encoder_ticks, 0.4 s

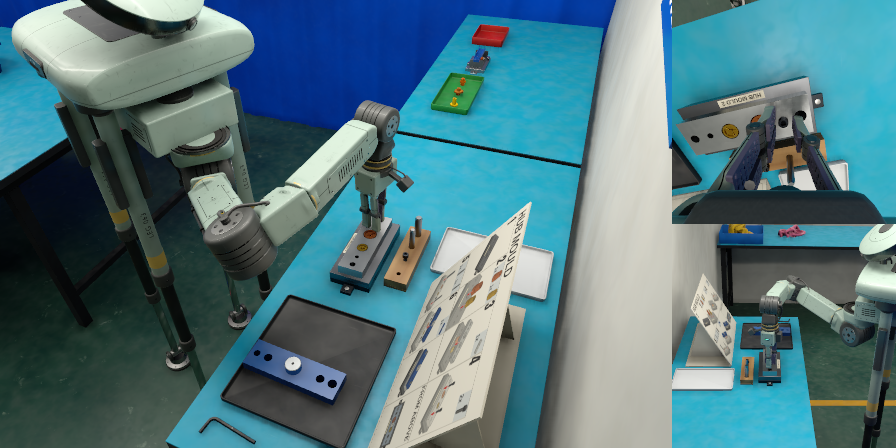R joints 25 103 -71 123 -68 98 92, 514 239 873, 0 0 -100, -18 98 0, 21. Torso joints 543. Base. Camera 1137 -389 1620, -59 48 -65, 66 75 -4
2328,3221,1240,3446,1271,3165,3092,21,543,0,0,2048

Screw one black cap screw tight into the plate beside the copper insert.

2326,3215,1244,3451,1265,3170,2470,21,543,0,0,2048
